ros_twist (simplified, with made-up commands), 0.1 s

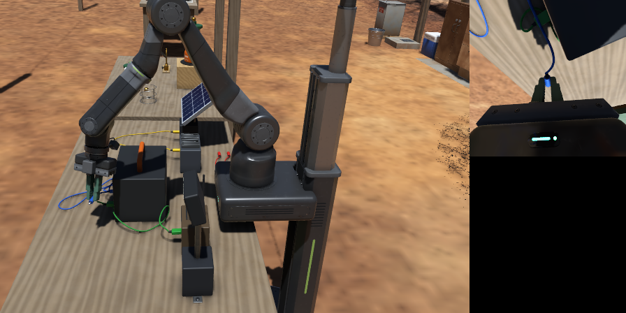R 548 86 130, 11 25 -96, -92 39 0, 11. Base. Camera 305 1272 864, -13 -88 -45, -99 11 6

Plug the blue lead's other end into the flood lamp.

twist: {linear: {x: -0.167, y: 0.238, z: -0.023}, angular: {x: 0.21, y: -0.01, z: 1.42}}
gripper: {position: 0.000}
cmd_vel: {linear: {x: 0.000, y: 0.000}, angular: {z: 0.00}}
